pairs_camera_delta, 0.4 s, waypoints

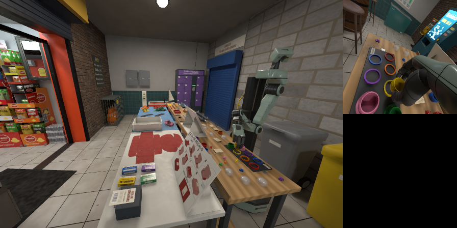R 538 250 923, -2 96 28, -34 26 -90, 42, tips 20 24 148, 31 84 150, 8 86 150, -13 51 69. Base. Camera 565, 2 -96 -28

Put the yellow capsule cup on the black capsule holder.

position x=-2 y=+22 z=+2 rotation rx=+0.0 ry=+0.0 rz=+0.1 grip=-15 thumb thumb_x=+1 thumb_y=+7 thumb_z=-1 index index_x=+0 index_y=-2 index_z=-1 middle middle_x=+0 middle_y=-3 middle_z=-1 ring ring_x=+0 ring_y=+0 ring_z=+0 | base forward=+0 left=+0 turn_left=+0.0
